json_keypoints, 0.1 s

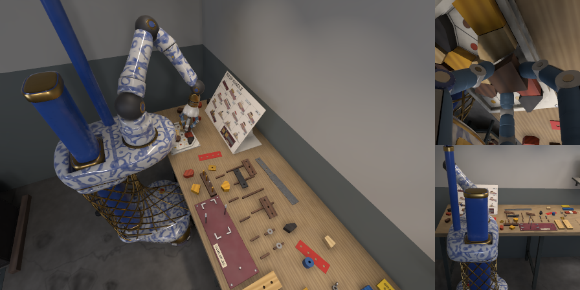R 319 109 58, -29 0 -96, 49 -86 -15, 33, tips 0 -25 146, 20 12 146, -22 12 146. Base. Camera 78 -732 842, 32 60 -74, 90 -43 4
{"arm": {"points": [353.9, 108.9, 172.3, 306.0, 131.5, 61.5, 331.7, 86.0, 53.7], "thumb": [0.0, -25.4, 146.1], "index": [20.1, 11.5, 145.8], "middle": [-21.7, 11.7, 145.9]}, "base": [0.0, 0.0, 0.000]}

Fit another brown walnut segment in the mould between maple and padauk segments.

{"arm": {"points": [354.1, 109.0, 172.4, 309.7, 125.1, 60.4, 328.2, 92.5, 54.8], "thumb": [0.0, -11.7, 140.7], "index": [5.3, 2.0, 138.8], "middle": [-6.3, -0.6, 137.9]}, "base": [-0.1, -0.1, 0.000]}
